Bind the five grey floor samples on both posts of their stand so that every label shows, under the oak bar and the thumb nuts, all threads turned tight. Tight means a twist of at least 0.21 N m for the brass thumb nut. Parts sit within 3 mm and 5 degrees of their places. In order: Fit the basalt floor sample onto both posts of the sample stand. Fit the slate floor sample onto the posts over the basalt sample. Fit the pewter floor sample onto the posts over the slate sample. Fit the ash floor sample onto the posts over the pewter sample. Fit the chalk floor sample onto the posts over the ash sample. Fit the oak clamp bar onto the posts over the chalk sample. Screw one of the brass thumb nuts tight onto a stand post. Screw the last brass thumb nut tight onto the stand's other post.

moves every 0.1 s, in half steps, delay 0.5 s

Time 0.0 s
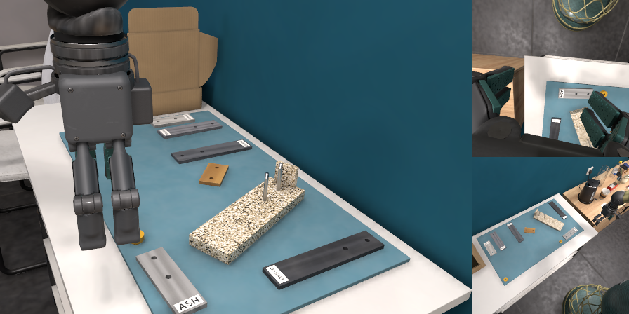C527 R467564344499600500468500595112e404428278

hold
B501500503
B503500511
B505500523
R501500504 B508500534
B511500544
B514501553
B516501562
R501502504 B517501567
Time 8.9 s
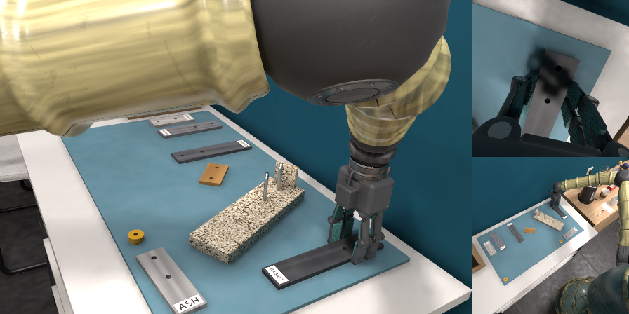C527 R557623412500600500551500414049e512509315

R455440536499486497500e492468506
R437434551499478496500e491462516
R423430561499472496500e489458526
R416434565499470496500e489460532
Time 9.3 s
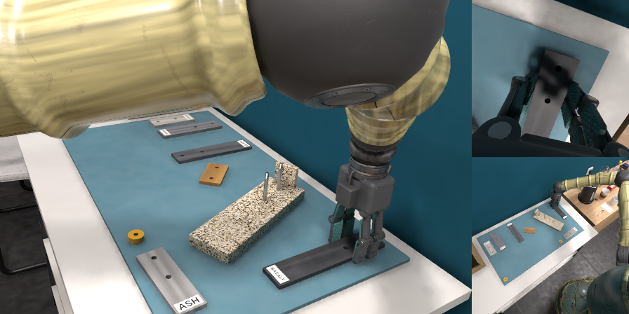C527 R557622412500600500551500414049e512509315

R413440566499472496500e491464535
R416448565499474497500e492470537
R423458561499474497500e493476540
R434476554500480500500e494484536
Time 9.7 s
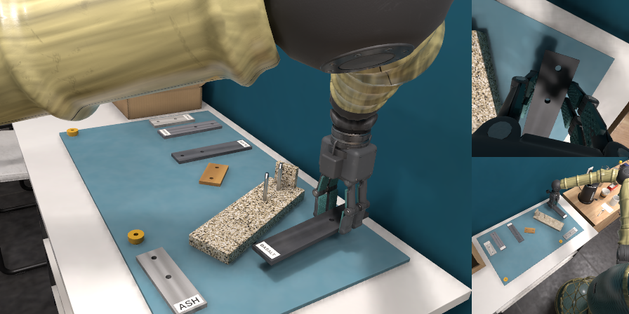C527 R548610420503600501562499421049e510502316

R445492547500488500500e496492537
R468512527e501504528
R493526508e504508514
R505524497e505510504
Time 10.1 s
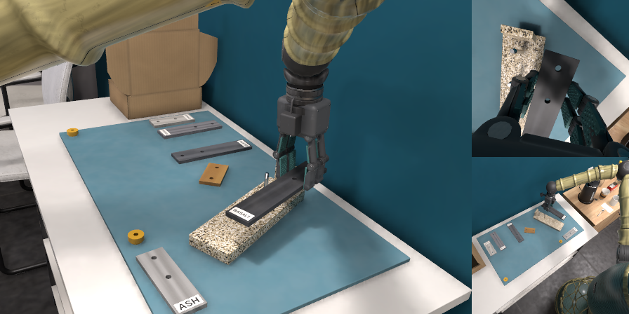C527 R530597434506600501577496436049e507491325

Re502504501
R495494503500500500500
hold
hold
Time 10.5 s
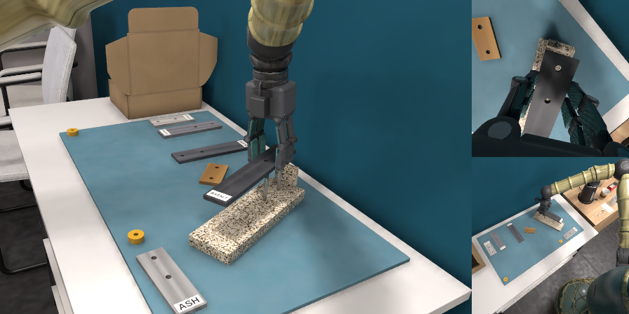C527 R519596444508600501582494443049e505487334

hold
hold
hold
R503502499
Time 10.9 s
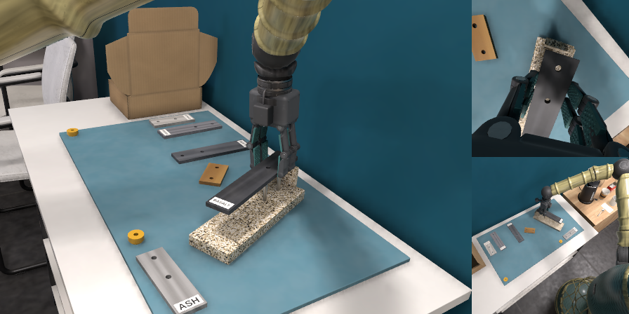C527 R520598443506600501582496442049e506488335

R501500498
R501500496
R504500495
R505502497
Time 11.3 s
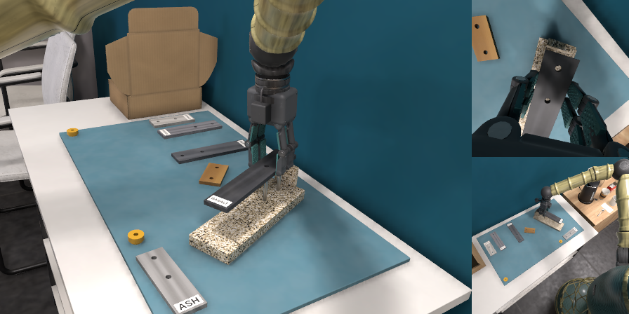C527 R519598443506600501582495443049e506488335

hold
hold
hold
hold
